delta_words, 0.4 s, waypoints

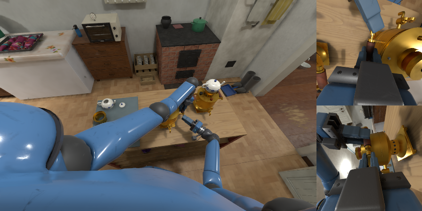R 183 716 384, -73 0 68, 0 100 0, 12. L 174 715 455, -14 96 -23, -98 -17 -14, 20. Base. Head 14 56. Camera 881, 0 83 56, 100 0 0

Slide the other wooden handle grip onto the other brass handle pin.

R left 1 away 10 tipaway 0 close 12 L right 0 close 20 B500500500
